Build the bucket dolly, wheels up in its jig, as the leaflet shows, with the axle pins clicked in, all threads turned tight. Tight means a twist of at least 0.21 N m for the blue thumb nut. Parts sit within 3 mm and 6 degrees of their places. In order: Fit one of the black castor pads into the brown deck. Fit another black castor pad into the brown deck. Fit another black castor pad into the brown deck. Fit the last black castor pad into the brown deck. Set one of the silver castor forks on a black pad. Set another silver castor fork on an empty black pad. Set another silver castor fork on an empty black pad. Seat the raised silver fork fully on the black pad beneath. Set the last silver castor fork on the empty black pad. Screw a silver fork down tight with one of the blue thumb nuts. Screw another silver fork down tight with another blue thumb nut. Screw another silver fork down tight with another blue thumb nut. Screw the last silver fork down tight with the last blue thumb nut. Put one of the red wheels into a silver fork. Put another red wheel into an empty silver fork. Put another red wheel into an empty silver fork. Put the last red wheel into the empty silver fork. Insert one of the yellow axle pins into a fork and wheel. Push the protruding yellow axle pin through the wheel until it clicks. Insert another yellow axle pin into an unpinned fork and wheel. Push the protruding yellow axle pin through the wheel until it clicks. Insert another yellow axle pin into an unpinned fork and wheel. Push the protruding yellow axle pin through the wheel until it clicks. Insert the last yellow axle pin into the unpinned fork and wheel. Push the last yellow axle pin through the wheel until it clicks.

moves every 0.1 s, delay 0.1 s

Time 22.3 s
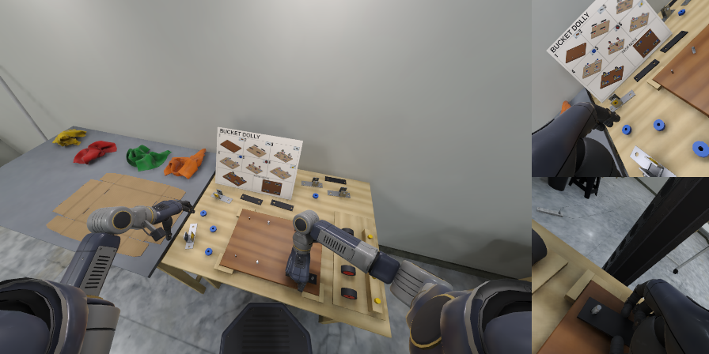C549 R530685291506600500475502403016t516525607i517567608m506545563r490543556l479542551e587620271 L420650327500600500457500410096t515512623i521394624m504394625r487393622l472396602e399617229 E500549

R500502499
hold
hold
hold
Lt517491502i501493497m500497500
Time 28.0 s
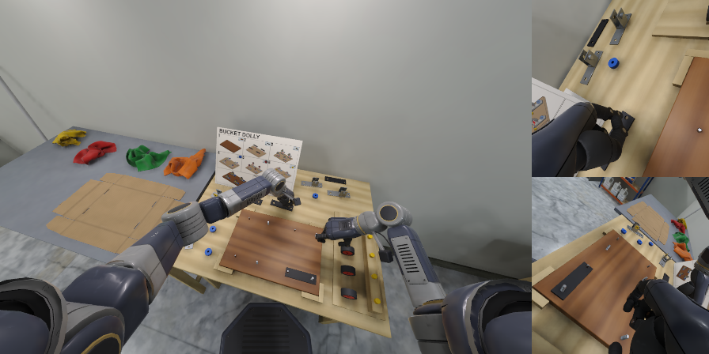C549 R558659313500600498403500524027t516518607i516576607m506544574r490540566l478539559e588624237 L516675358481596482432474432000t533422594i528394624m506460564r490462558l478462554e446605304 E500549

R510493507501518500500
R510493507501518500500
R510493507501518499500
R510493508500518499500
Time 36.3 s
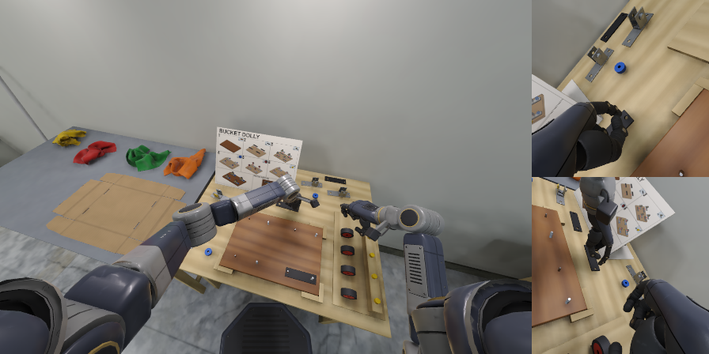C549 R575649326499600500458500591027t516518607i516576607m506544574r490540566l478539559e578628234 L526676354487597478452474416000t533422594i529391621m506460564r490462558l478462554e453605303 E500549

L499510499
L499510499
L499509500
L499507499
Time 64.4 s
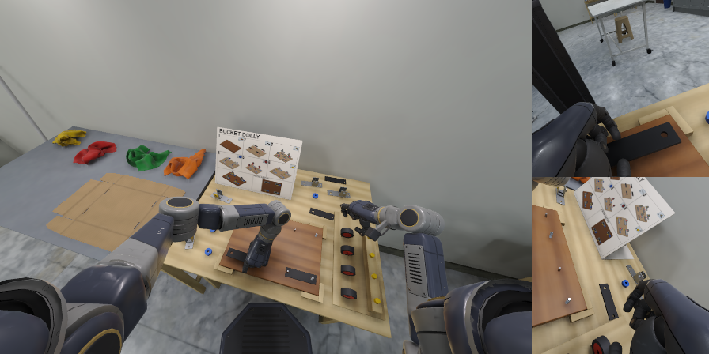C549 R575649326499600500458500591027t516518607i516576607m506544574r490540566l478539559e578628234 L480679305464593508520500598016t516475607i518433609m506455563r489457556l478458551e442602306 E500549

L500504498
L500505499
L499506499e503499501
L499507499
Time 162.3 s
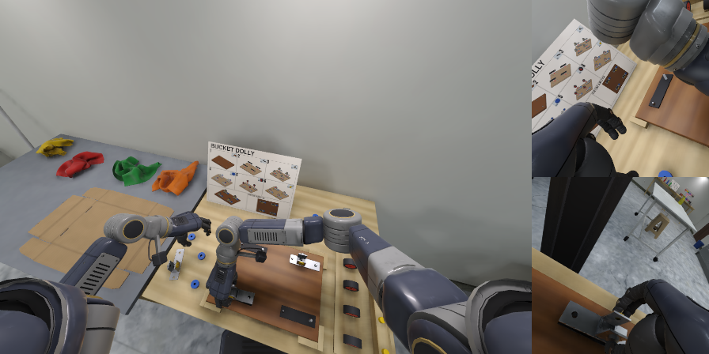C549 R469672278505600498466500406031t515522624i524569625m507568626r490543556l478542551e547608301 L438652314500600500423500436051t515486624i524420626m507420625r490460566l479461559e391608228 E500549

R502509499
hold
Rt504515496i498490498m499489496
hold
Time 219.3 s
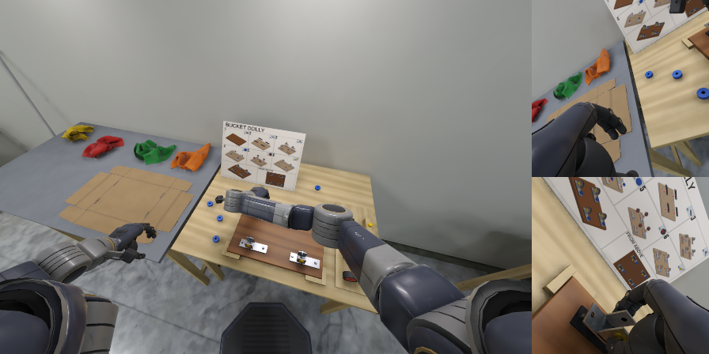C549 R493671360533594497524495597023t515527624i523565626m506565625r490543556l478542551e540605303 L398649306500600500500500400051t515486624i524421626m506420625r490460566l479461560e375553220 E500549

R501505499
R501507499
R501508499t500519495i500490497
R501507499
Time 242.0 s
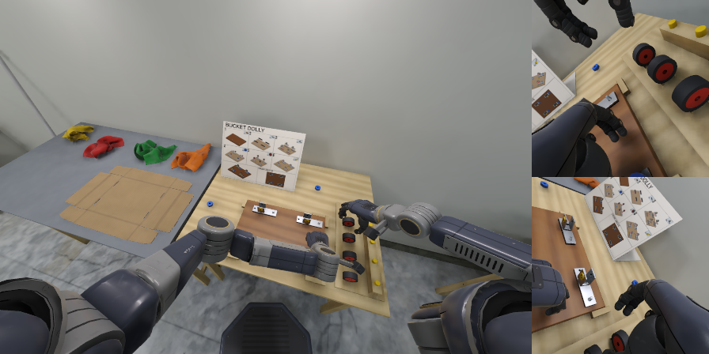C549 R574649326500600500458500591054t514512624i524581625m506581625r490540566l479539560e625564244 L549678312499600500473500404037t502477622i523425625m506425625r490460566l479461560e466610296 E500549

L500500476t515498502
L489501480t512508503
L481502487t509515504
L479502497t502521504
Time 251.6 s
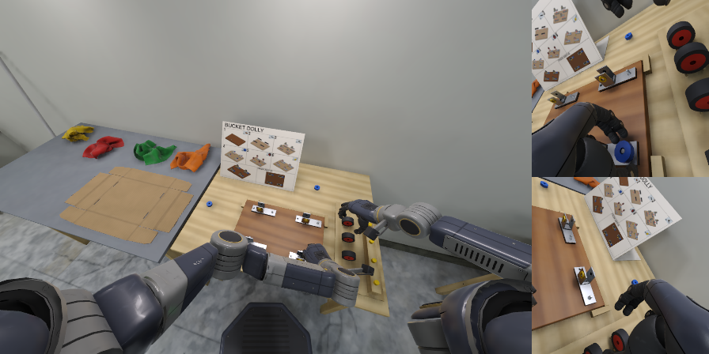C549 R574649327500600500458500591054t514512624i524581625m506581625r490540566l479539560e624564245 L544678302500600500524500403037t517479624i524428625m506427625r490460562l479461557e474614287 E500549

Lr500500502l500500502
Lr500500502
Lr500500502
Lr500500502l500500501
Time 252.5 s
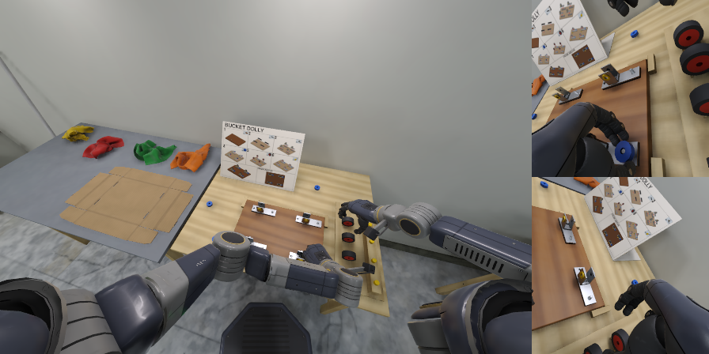C549 R574649327500600500458500591054t514512624i524581625m506581625r490540566l479539560e625564245 L544678302500600500521500402026t516474624i524434625m506433626r490460566l478461560e474614287 E500549

L500499499500503500500t499496500i500503500m500505500
L500500499500503500500t500495499i499503499m500503499e499498504
L499500499500504500500t501482495i498509497m500509496r500499498l501500498e498498504
L499500498500507500500t503472489i498515495m500514493r500500497e494500504
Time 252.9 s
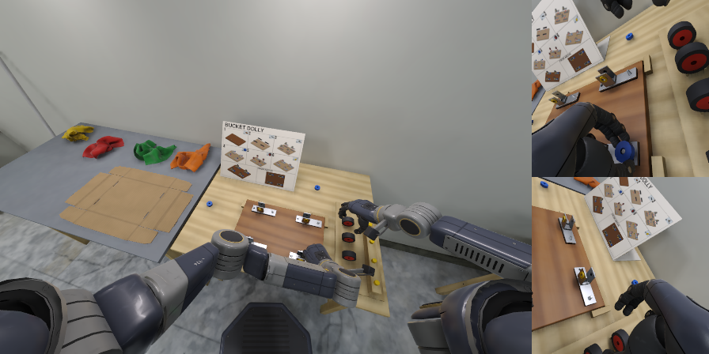C549 R574649327500600500458500591054t514512624i524581625m506581625r490540566l479539560e625564245 L544678302500600500516500401021t515472624i523436625m506435626r490460565l479461559e473613289 E500549

L499500498500512500500t503469487i498516494m500516492r500500497l501500497
L499499499500516499500t503468487i498518494m499517492r500500497
L499499499500518499500t501468487m499518492r500500497l500500498
L500499499500518500500r500500497l500500498
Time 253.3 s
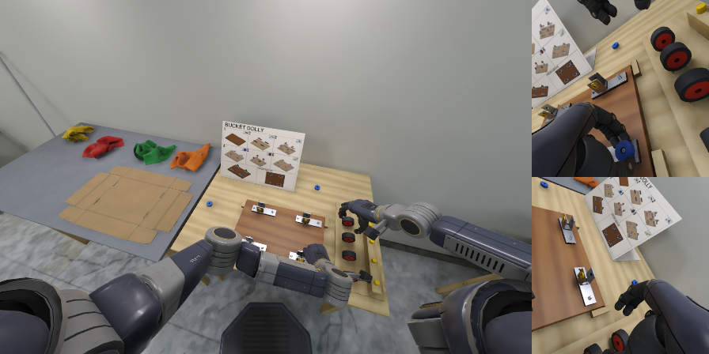C549 R574648327500600500458500591054t514512624i524581625m506581625r490540566l479539560e625564245 L544678302500600500495500400018t519470624i524437625m505437625r491460561l479461556e467614291 E500549

L500499499500518500500t498468486m500516493r500500497l500500498
L500499498500518500500e485496509
L500499498500518500500t495468486r500499497l500499498
L501499498500519500500
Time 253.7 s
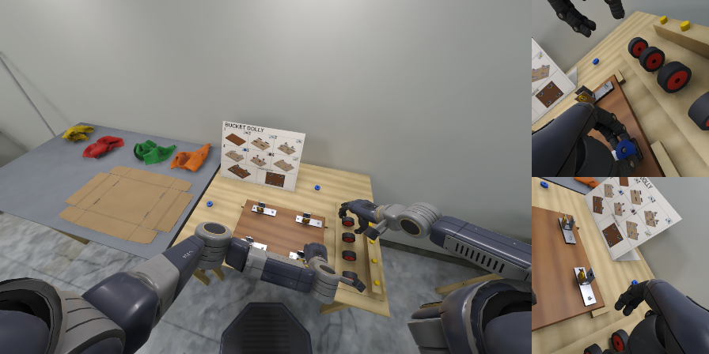C549 R574649327500600500458500591054t514512624i524581625m506581625r490540566l479539560e625564245 L544679302499600500469500405017t524469624i524436625m505439625r491460558l479460554e460613294 E500549

L501499498500519499500t491469486i497518493m500513494l500499498
L501499497500519499500t489469486m500512494r499499499e486493510
L500499497500519500500
L500499497500519500500t487469486i497519493r499498499l500499499
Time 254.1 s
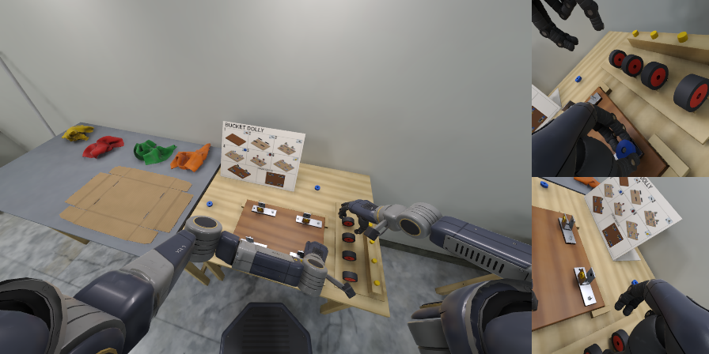C549 R574649326500600500458500591054t514512624i524581625m506581625r490540566l479539560e625564244 L544679302500600501445501417016t525469623i524436626m504440624r490459557l478459552e454611298 E500549

L500499497500519500500
L500499497499515500500t485470486
L500499497499508500500
Lt484471487
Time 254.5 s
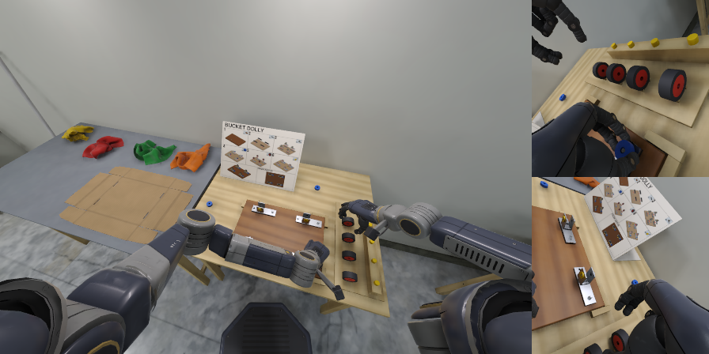C549 R574649326500600500458500591054t514512624i524581625m506581625r490540566l479539560e625564244 L544679301500600500430500429015t525468623i525436625m504439624r490457556l478458551e451609300 E500549

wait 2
Rt501506500i500495500m500495500 Lt494485495i498509497m501508497
Lt501500500i500499500m500501500
Rm500495500 Lt500502500i500498500m500499500
Rt500504500i500498500m500498500 Lt499503500i500498500m500497500
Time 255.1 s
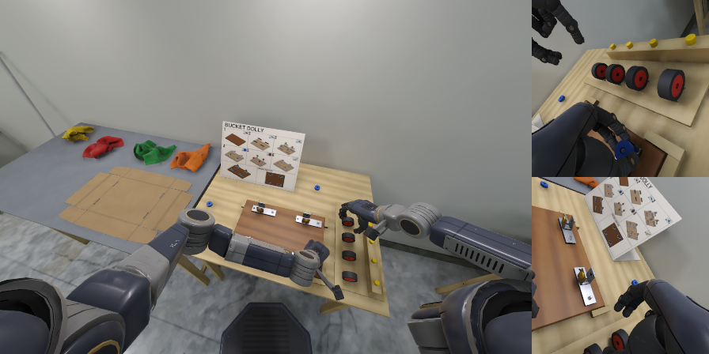C549 R574649327500600500458500591045t515517624i524577625m506577625r490540566l479539560e625564244 L544679302500600500430500429017t526468623i525435626m503439625r490457556l478458551e450609301 E500549

Rt500501500 Lt498504500i500497500m500496500
Rt500504500i500497500m500498500l500500499 Lt496508501i500493500m501492500r500501502l500501501
Rt500499500i500499500m501500500l500501500 Lt493511501i499491500m501488500r501503503l500500503
Ri500501500l500501500 Lt493508501i499494500m503488500r500502506l500501503
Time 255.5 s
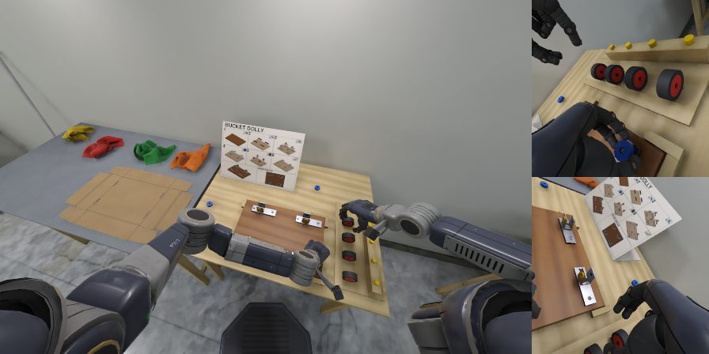C549 R574649327500600500458500591039t515520624i524574625m506575625r490540566l479539559e625564245 L544679301500600500429500429030t523475624i525429626m503431625r490458557l478459552e450609301 E500549

Rm500501500l500500501 Lt494505500m502495500r500501504l501502506
Ri500501500 Lt496502500m502500500r500500503
R498500503500501500500 L499495500r500500502l500500503
R498503509500502500500 L499488499r500500502l500500502e500494505
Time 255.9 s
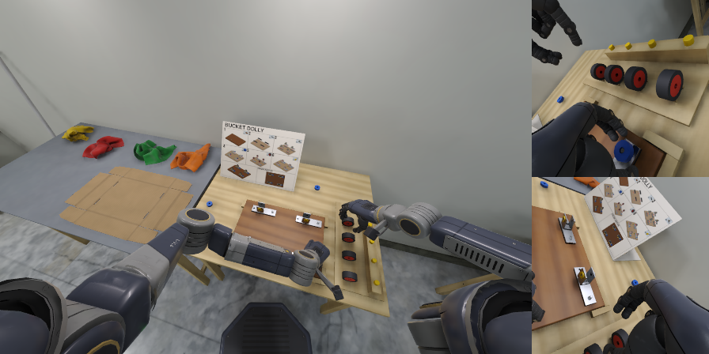C549 R574649327500600500458500591042t515518624i524575625m506575625r490540566l479539560e625564245 L544678301500600500429500429042t516482624i524425626m506424625r490460562l479461558e450608301 E500549

R497507519500504500500 L498479499r500500502e499490508
R496510530500507500500 L496469500r500500502e496488510
R494512539500510500500 L492459501500499500500r500500502e493486511
R494515546501513499500 L487451503500498500500e490484512
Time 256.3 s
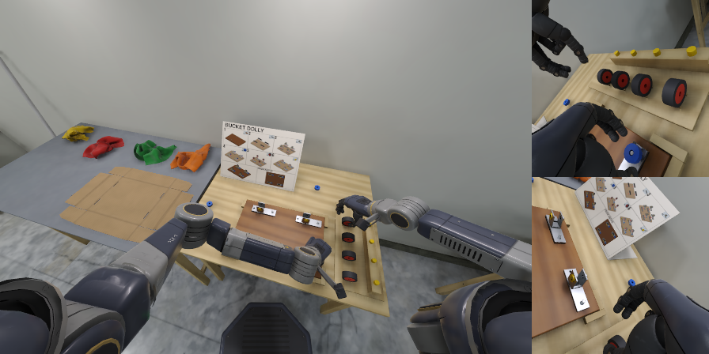C549 R573653337500600500466500594042t515518624i524575625m506575625r490540566l479539560e623574255 L543667302500600500429500429042t516482624i524425626m506424625r490460565l478461559e448603305 E500549

R493517550501515499500 L482449503500497500500e487482512
R493517551501516500500 L478450503500497500500e484482511
R494516551501517500500 L471454504500496500500e478484509
R494517551501517499500 L462462506500496500500e468486505
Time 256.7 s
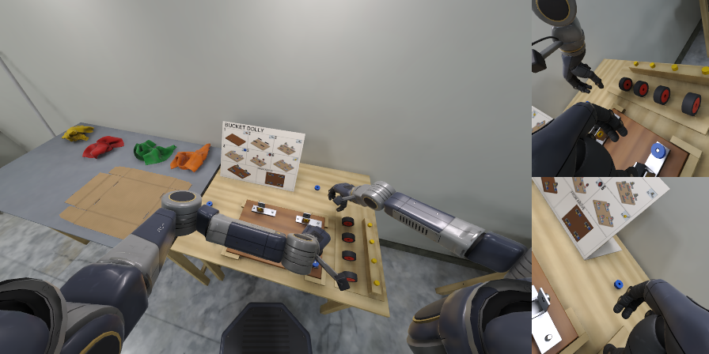C549 R570660359499600500488500599042t515518624i524575625m506576625r490540566l479539560e613587272 L535646303501600500433501426042t516482624i524425626m506424625r490460566l478461559e440596309 E500549

R493517551501517499500 L454472508500496501500e458488500
R493518551501517499500 L449481510500496501500e451490494
R494519548501515499500 L446489510500496501500e445492487
R495518544501513499500 L446494510500496500500e442492480
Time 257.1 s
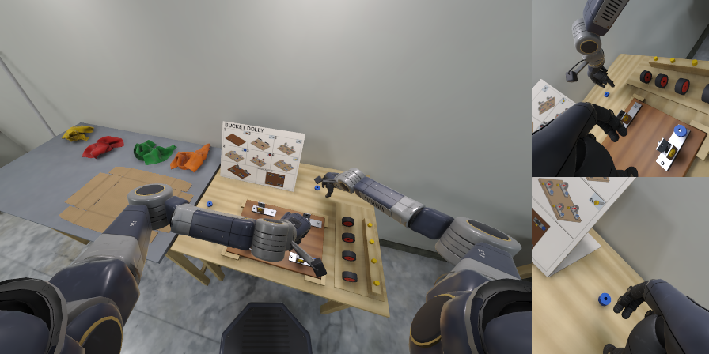C549 R568669382500600499513501599042t515518624i524575625m506576625r490540566l479539560e597593291 L515635307500600501437501422042t516482624i524425626m506424625r490460566l478461559e419592307 E500549

R496517534501510500500 L446497509500496500500e441490473
R497516521502507500500 L445499509500496501500e442488466
R499510510502504499500 L446500509500496501500e444484460
R500503503 L446500510500496500500e448480454
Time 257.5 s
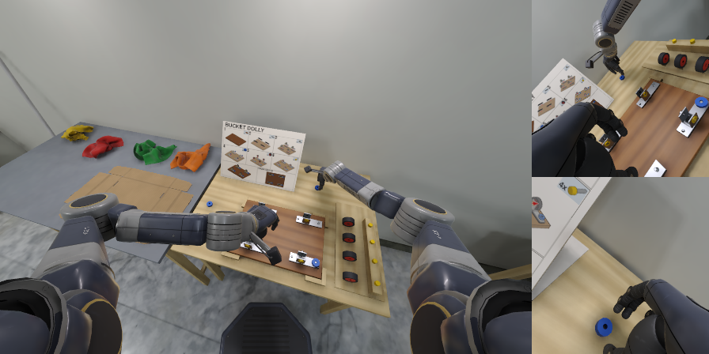C549 R567677395500600499526501597042t515518624i524575625m506576625r490540566l479539560e584595300 L492634312500600501442501418042t516482624i524425626m506424625r490460566l478461559e394587292 E500549

L446499510499496500500e453477450
L446499510499496500500e462474449
L446500511500496500500e468471448
L446501511500495500500e475468451
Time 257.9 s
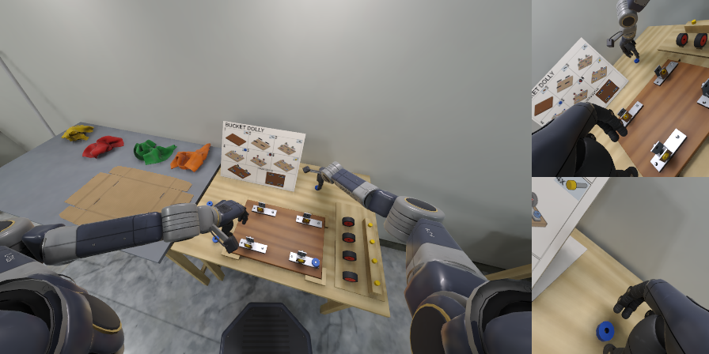C549 R567677396500600500526500596042t515518624i524575625m506576625r490540566l479539560e584595301 L468634317500600500447500415042t516482624i524425626m506424625r490460566l478461559e376575269 E500549

L446502510500495501500
L447504510500496501500
L448508510500497500500
L448513510500497500500
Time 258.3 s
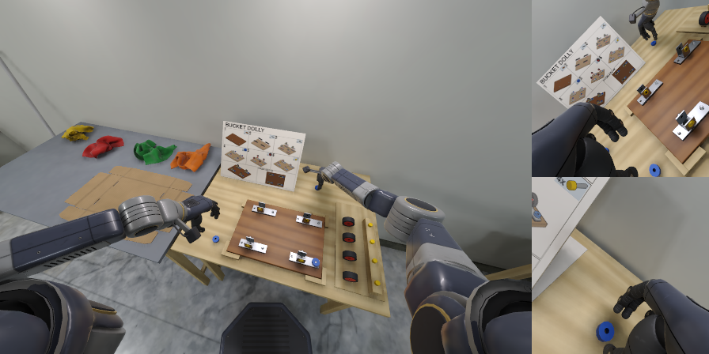C549 R567677396500600500526499596042t515518624i524575625m506576625r490540566l479539560e584595301 L444635321500600500453500412042t515482624i524425626m506424625r490460566l478461559e371562251 E500549

L452518509500497500500e499482486
L459523508500497500500e500490496
R500500499 L469524506500497500500e500499501
L480520503e500503503
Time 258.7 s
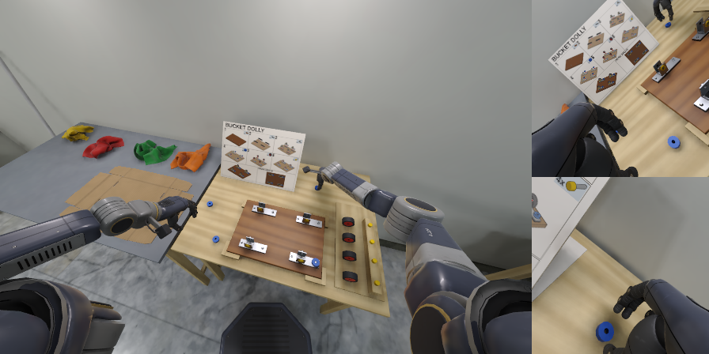C549 R567677396501600500526499596042t515518624i524575625m506576625r490540566l479539560e584595301 L425644326500600500457500410042t515482624i524425626m506424625r490460566l478461559e370558247 E500549

L489512501e500504502
L496504500501500501500e500504501
Le500500502
hold
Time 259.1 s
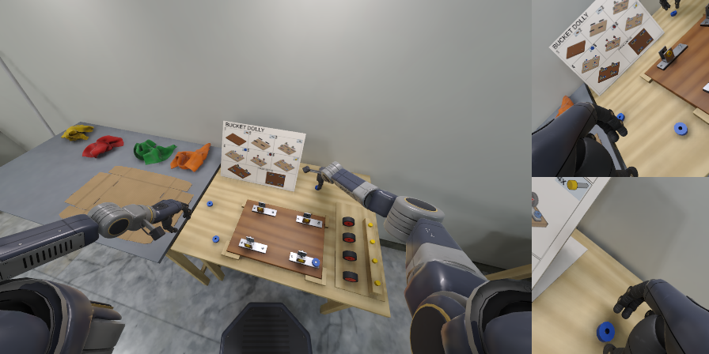C549 R567677396501600500526499596042t515518624i524575625m506576625r490540566l479539560e584595301 L420649326500600501458501409042t515482624i524425626m506424625r490460566l478461559e371558247 E500549

hold
hold
hold
R501499499 L502499499
hold
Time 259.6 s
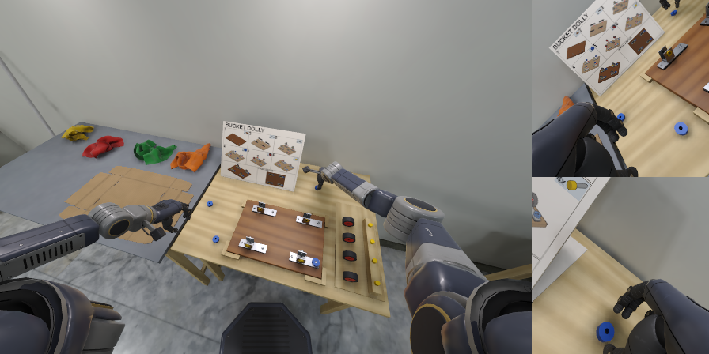C549 R567677396501600500526499596042t515518624i524575625m506576625r490540566l479539560e584595301 L420649326500600501458500409042t515482624i524425626m506424625r490460566l478461559e371558247 E500549

R501499499
hold
hold
R500508499
R500516499500500501500
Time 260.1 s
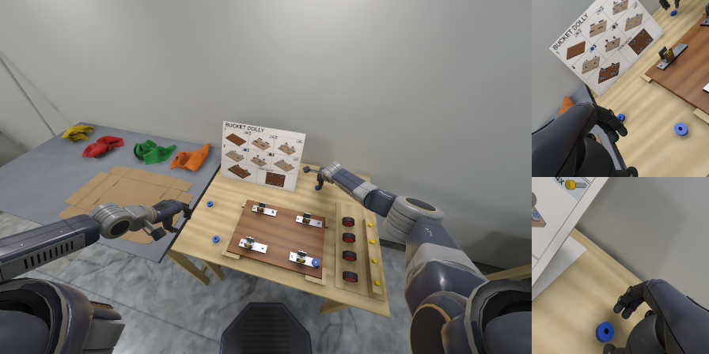C549 R567677396501600501526499596042t515518624i524575625m506576625r490540566l479539560e583596301 L421649327500600501457501409042t515482624i524425626m506424625r490460566l478461559e370558247 E500549

R499517499
R500513499
R500507499500500500500
hold
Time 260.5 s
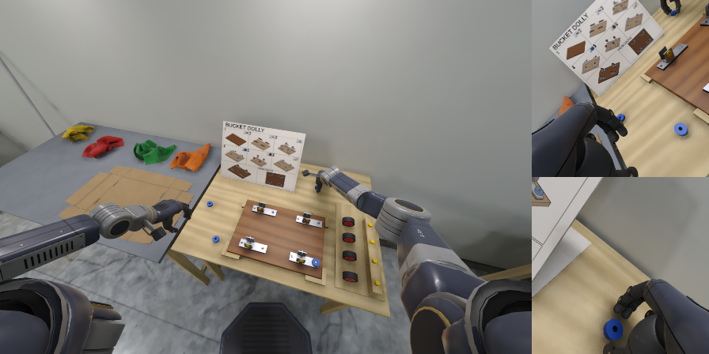C549 R567685396500600500526500596042t515518624i524575625m506576625r490540566l479539560e578598302 L421649326500600501458500409042t515482624i524425626m506424625r490460566l478461559e371558247 E500549

R501499498
R501499498
hold
hold
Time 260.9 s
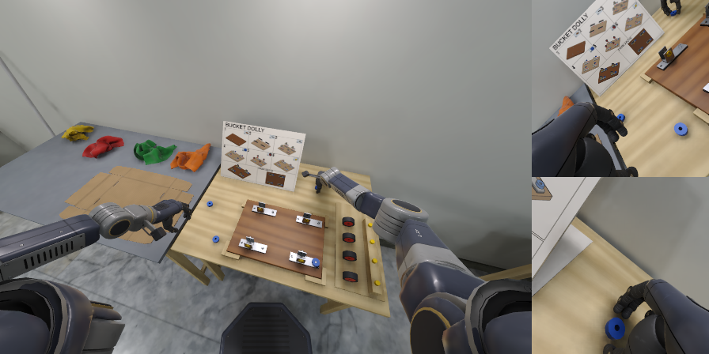C549 R567685396500600500526500596042t515518624i524575625m506576625r490540566l479539560e578599302 L421649326500600501458501409042t515482624i524425626m506424625r490460566l478461559e370558247 E500549

Rt500504500i500495500m500496500
R500500499
R501501499i500495500m500496500
Rt500503500i500495500m500496500
Rt500503500i500495500m500496500
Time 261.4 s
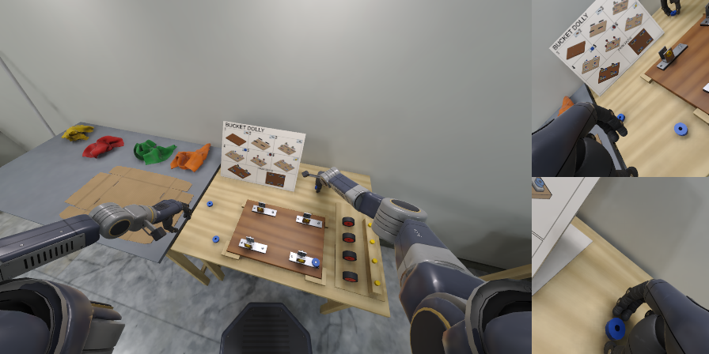C549 R567685396500600500526500596034t515522624i524570625m506571625r490540566l479539560e578599302 L421649326500600501458500409042t515482624i524425626m506424625r490460566l478461559e371558247 E500549

R500500498i500495500m500496500
Rt500503500i500495500m500496500
Rt500503500i500495500m500496500
Rt500503500i500494499m500496500
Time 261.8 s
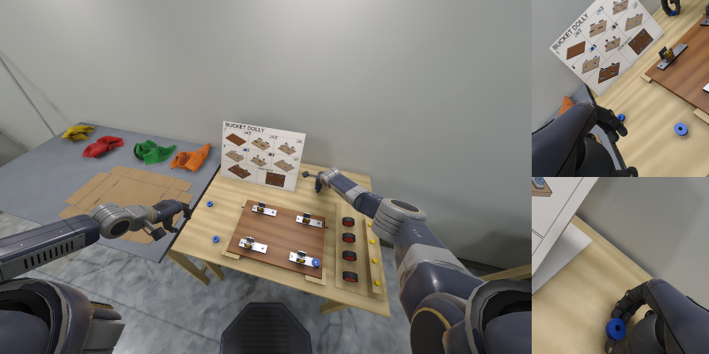C549 R567685396500600500526500596025t515525624i524564626m506566625r490540566l479539560e578599302 L421649327500600501458500409042t515482624i524425626m506424625r490460566l478461559e371558247 E500549

Rt500499500i500499499m500496500
Rm500496500
Rm500496500
R500495499t500501500i500501500m500501500
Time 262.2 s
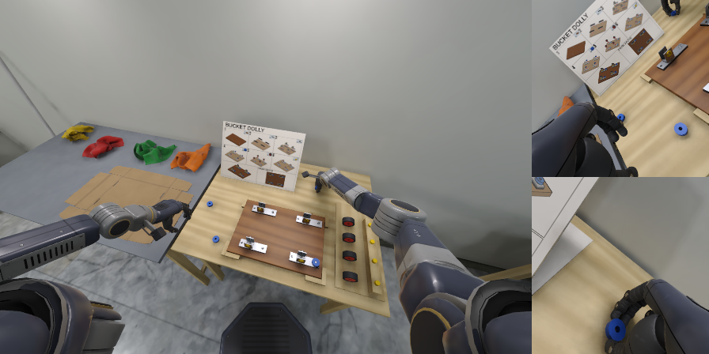C549 R567685396500600500526500596024t515523624i524563625m506561625r490540566l479539560e578599302 L421649327500600501458500409042t515482624i524425626m506424625r490460566l478461559e371558247 E500549

R500488498t500508499i499498500m500498499l500500499
R499483491t501512498i499496499m500497498r500500497l501500497
R497482479t501510498m500495498e529494487
R494483466t501510498i499494499m500494498r500500497l501501497e535496479
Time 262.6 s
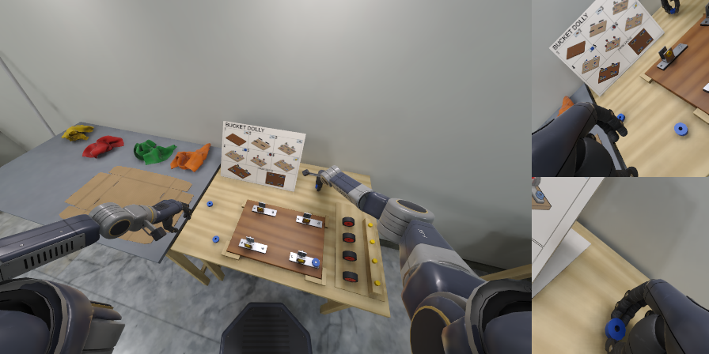C549 R566680394500600500526500596021t515526624i524563625m506562625r490540564l479539558e586597298 L421649326500600501457500409042t515482624i524425626m506424625r490460566l478461559e371558247 E500549

R492485454t501512497i499493498m500493497r500500497l501500497e535501472
R491488448t501514496i499492497l500500498e531506467
R490489447t501517495i499492497m499492496r500500497l500500498e526507467
R489491447t501519494i499491497m499492496r500501497l500500498e521507467
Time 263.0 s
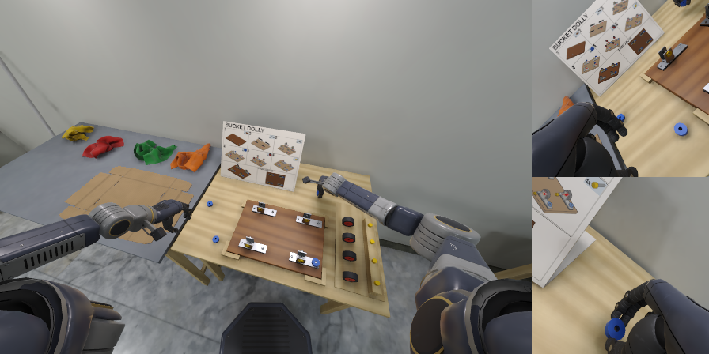C549 R563674374500600501526499596020t515526624i524562625m507561625r490540561l479539555e600599284 L421649327500600501458501409042t515482624i524425626m506424625r490460566l478461559e370558247 E500549

R489492447m499491496l500501498e517507467
R490494449i498490497r500501498l500501498e513507469
R491496453r500501498l500501498e510507471
R493501462e506506478
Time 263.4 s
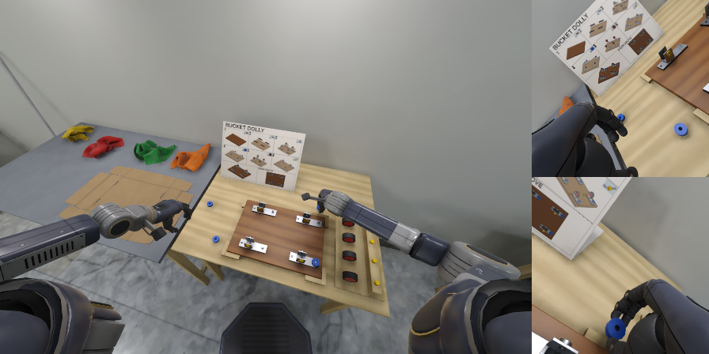C549 R558671352500600501526499596019t515527624i524562625m506560624r490541558l478541552e607602270 L421649327500600501457500409042t515482624i524425626m506424625r490460566l478461559e370558248 E500549

R495507475
R497508487r499501499l500501499
R499504495
hold
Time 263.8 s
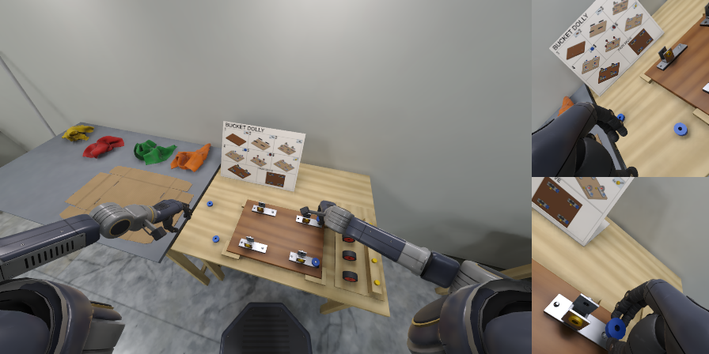C549 R557673343500600500526500596019t515527624i523563625m506560624r490542556l478541551e607604266 L421649327500600501457500409042t515482624i524425626m506424625r490460566l478461559e370558248 E500549

hold
hold
R502501499500500501500
R502503498
R502505498500500501500
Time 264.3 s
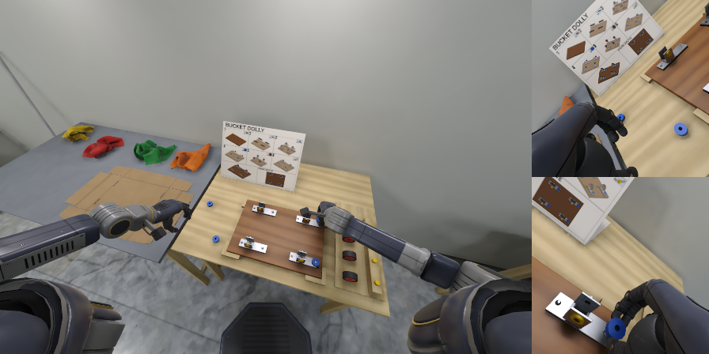C549 R557674343499600500526500596019t515527624i523563625m506560624r490542556l478542551e608604265 L421649327500600501458500409042t515482624i524425626m506424625r490460566l478461559e370558248 E500549

R501506499
R501506499
R500507499
R500506499
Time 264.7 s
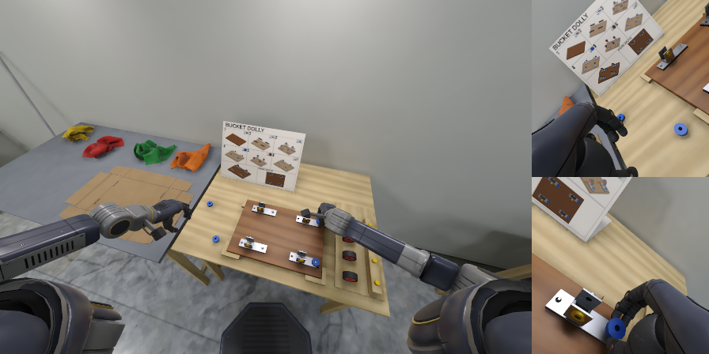C549 R557676343498600500526501596019t515527624i523563625m506560624r490542556l478542551e607605264 L421649327500600501458500409042t515482624i524425626m506424625r490460566l478461559e370558248 E500549

R501504499
hold
hold
Rt501514497i499492498m500494498
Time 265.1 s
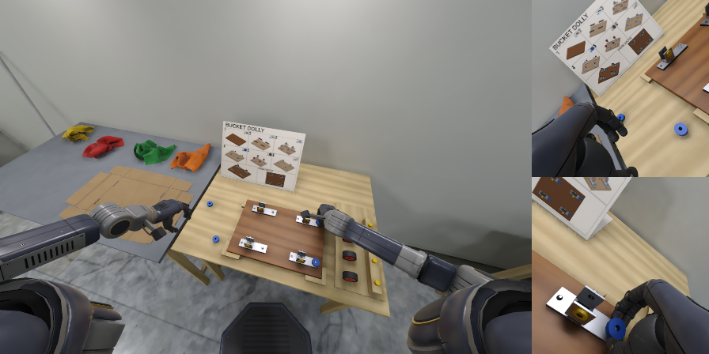C549 R557678343498600500526500596019t515527624i523563625m506561625r490542556l478542551e607606264 L421649327500600501458500409042t515482624i524425626m506424625r490460566l478461559e371558248 E500549

R500499499t500505499i500497499m500498499
R500499499500500499500t500499500i500501500m500501500
R500499500500500498500t500498500i500502500m500502500
R501500504t500497500i500503500m500503500
R502502510t500496500i500504500m500504500
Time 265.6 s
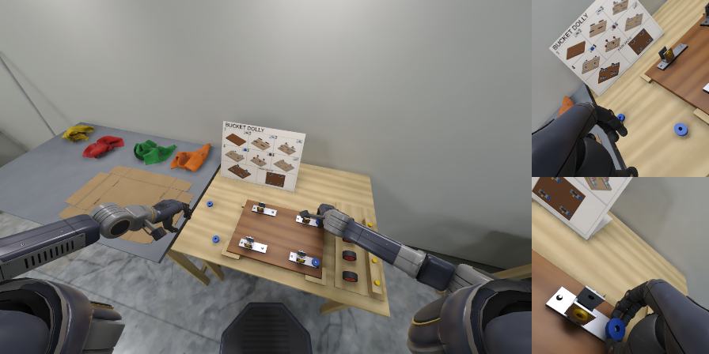C549 R557678344500600500526500596026t515523624i523565625m506563625r490542556l478542551e606606265 L421649327500600501458501409042t515482624i524425626m506424625r490460566l478461559e370558248 E500549

R497502513t500493500i500510500m500511500r500500503l501498504
R492501515t501495500m500510500r500499504l500499503
R494500518t503500500m500508500r500498507l501498506e493499518
R502500520t503505500r500500504l500499503
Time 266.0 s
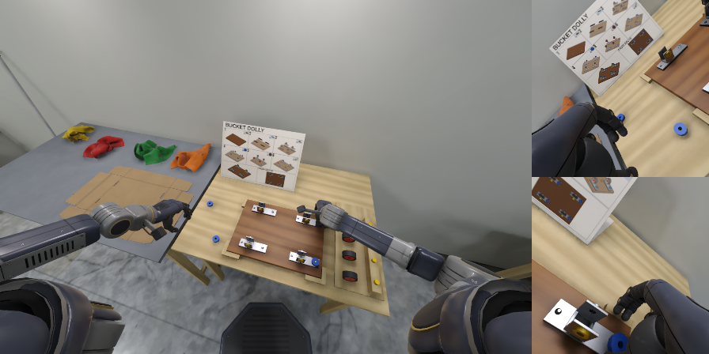C549 R555678350500600499526501597051t514508624i524574625m506574625r490541560l478540555e603606272 L421649327500600501458501409042t515482624i524425626m506424625r490460566l478461559e370558248 E500549

R513499515t502508500r500500504l500500503
R521499507t499511499l500500502
R523499497t495509499r500500502
R521499488t492507499r500500502l501500501
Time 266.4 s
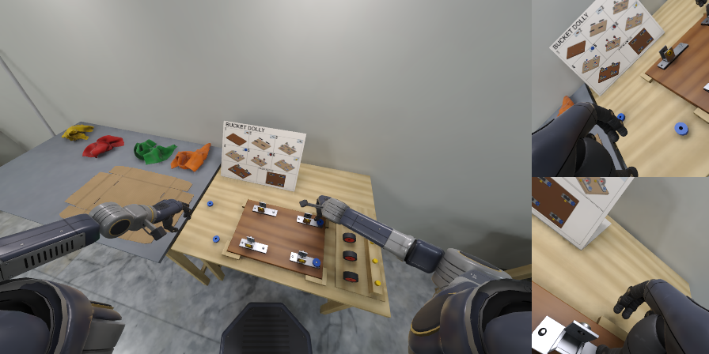C549 R560678354500600500527500596039t524521623i524575625m506575625r490541564l478539558e605604271 L421649327500600501458500409042t515482624i524425626m506424625r490460566l478461559e371558247 E500549

R511500481t490500500l501500501e508497485 L502499498
R500502478t490493501r500499501e505500487
R488502482t493488502
R480501490t497487502
